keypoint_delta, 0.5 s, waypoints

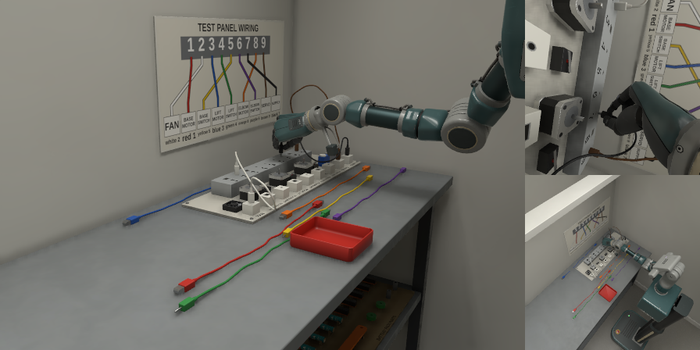R 57 321 1408, -18 59 79, -98 -3 -21, 1, tips 18 35 124, 17 56 126, 6 45 62, -10 43 56, -22 42 51. Base. Camera 399, 0 28 96, 100 -1 0

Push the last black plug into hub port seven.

R498498499499498501508499503t500513496i501486495m500500500r500500500l501500501 B500500500
